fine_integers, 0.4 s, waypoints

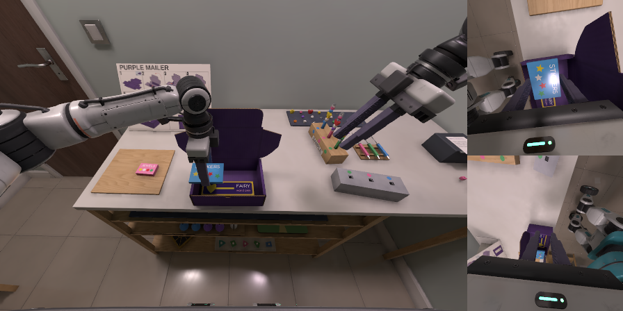R 460 -275 1040, 0 42 -91, -100 0 0, 29. L 468 85 894, -1 1 -100, 100 0 -1, 74. Base. Head 0 48. Camera 149 0 1325, 67 0 -74, 0 -100 0
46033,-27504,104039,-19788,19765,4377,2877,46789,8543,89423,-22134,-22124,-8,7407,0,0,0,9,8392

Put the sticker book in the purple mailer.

46067,-27446,103946,-19780,19756,4389,2877,46795,2043,89423,-22487,-21863,-64,6277,1,2,3,-11,8381
